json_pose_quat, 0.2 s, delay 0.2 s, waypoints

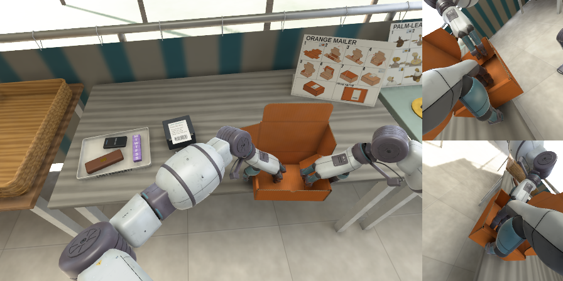R 552 -95 838, 14 -1 -99, 8 100 0, 43, tips 22 28 153, 30 91 154, 6 90 154. L 602 95 805, 11 2 -99, 9 100 3, 87, tips 21 -5 153, 30 -112 154, 6 -112 154. Base. Camera 167 278 1590, 63 -1 -78, -7 -100 -4
{"right": {"position": [0.552, -0.095, 0.838], "rotation": [0.071, 0.042, 0.997, -0.001], "gripper": 0.043, "thumb": [0.022, 0.028, 0.153], "index": [0.030, 0.091, 0.154], "middle": [0.006, 0.090, 0.154]}, "left": {"position": [0.602, 0.095, 0.805], "rotation": [0.054, 0.043, 0.998, 0.012], "gripper": 0.087, "thumb": [0.021, -0.005, 0.153], "index": [0.030, -0.112, 0.154], "middle": [0.006, -0.112, 0.154]}, "base": [0.000, 0.000, 0.000]}

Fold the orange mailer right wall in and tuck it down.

{"right": {"position": [0.561, -0.100, 0.824], "rotation": [0.047, 0.042, 0.998, -0.003], "gripper": 0.034, "thumb": [0.022, 0.032, 0.152], "index": [0.030, 0.086, 0.153], "middle": [0.006, 0.087, 0.153]}, "left": {"position": [0.602, 0.095, 0.796], "rotation": [0.056, 0.040, 0.997, 0.026], "gripper": 0.089, "index": [0.030, -0.119, 0.154]}}
